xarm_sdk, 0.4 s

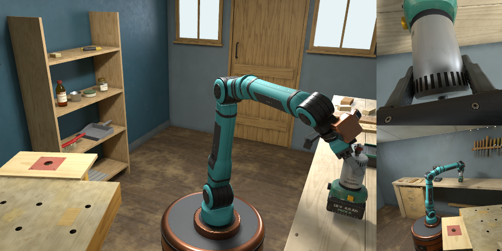R 746 153 1142, 34 55 -76, -84 54 1, 65. Camera 1429 -619 1630, -88 29 -37, 31 95 0
arm.set_servo_cartesian([745.6, 152.7, 1141.7, 179.5, 40.2, -122.9])
arm.set_gripper_position(499)

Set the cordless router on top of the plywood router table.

arm.set_servo_cartesian([745.1, 151.6, 1159.3, 179.8, 40.7, -122.7])
arm.set_gripper_position(422)
